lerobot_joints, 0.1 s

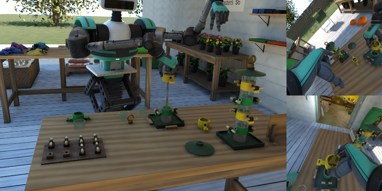R joints 89 28 -77 82 107 -61 -1, 518 48 256, -34 23 -91, 55 84 1, 33, tips 16 14 124, 15 80 126, 7 45 63, -10 43 56, -22 41 51. L joints 89 41 -25 79 68 -109 -6, 557 301 480, 0 -1 -100, -88 48 -1, 72, tips 15 12 123, 15 -106 124, 6 -43 74, -10 -40 66, -21 -39 60. Torso joints 240. Base. Camera 1486 -736 546, -79 52 -31, 54 84 3
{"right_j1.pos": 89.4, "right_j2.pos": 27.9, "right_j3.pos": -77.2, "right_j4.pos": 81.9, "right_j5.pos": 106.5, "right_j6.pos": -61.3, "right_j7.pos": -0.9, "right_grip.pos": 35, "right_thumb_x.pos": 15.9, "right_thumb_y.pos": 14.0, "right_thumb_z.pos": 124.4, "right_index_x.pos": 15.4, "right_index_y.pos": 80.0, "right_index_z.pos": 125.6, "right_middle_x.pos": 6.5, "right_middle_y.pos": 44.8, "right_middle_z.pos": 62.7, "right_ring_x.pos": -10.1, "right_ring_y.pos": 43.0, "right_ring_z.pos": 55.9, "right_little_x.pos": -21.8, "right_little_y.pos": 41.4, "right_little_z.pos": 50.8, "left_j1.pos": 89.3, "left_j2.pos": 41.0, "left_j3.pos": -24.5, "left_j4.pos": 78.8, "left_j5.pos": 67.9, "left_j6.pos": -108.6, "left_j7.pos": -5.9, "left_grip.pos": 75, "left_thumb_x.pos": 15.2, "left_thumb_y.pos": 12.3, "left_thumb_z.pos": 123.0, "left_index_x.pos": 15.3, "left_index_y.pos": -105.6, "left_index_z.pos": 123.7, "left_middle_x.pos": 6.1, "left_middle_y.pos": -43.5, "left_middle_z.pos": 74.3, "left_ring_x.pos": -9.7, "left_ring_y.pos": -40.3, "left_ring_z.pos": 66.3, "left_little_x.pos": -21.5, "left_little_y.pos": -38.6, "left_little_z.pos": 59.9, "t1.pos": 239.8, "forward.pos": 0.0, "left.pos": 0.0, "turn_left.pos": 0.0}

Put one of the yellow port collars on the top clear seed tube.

{"right_j1.pos": 84.4, "right_j2.pos": 28.0, "right_j3.pos": -79.3, "right_j4.pos": 81.4, "right_j5.pos": 104.5, "right_j6.pos": -56.7, "right_j7.pos": -4.0, "right_grip.pos": 19, "right_thumb_x.pos": 16.8, "right_thumb_y.pos": 26.3, "right_thumb_z.pos": 123.1, "right_index_x.pos": 16.3, "right_index_y.pos": 68.6, "right_index_z.pos": 124.5, "right_middle_x.pos": 6.5, "right_middle_y.pos": 44.8, "right_middle_z.pos": 62.7, "right_ring_x.pos": -10.2, "right_ring_y.pos": 43.2, "right_ring_z.pos": 55.7, "right_little_x.pos": -21.4, "right_little_y.pos": 41.4, "right_little_z.pos": 50.7, "left_j1.pos": 89.4, "left_j2.pos": 41.0, "left_j3.pos": -24.5, "left_j4.pos": 78.8, "left_j5.pos": 68.0, "left_j6.pos": -108.7, "left_j7.pos": -5.9, "left_grip.pos": 74, "left_thumb_x.pos": 15.1, "left_thumb_y.pos": 12.0, "left_thumb_z.pos": 123.1, "left_index_x.pos": 15.6, "left_index_y.pos": -105.7, "left_index_z.pos": 124.2, "left_middle_x.pos": 6.2, "left_middle_y.pos": -43.4, "left_middle_z.pos": 74.2, "left_ring_x.pos": -9.7, "left_ring_y.pos": -40.4, "left_ring_z.pos": 66.1, "left_little_x.pos": -21.3, "left_little_y.pos": -38.6, "left_little_z.pos": 59.8, "t1.pos": 239.2, "forward.pos": 0.0, "left.pos": 0.0, "turn_left.pos": 0.0}
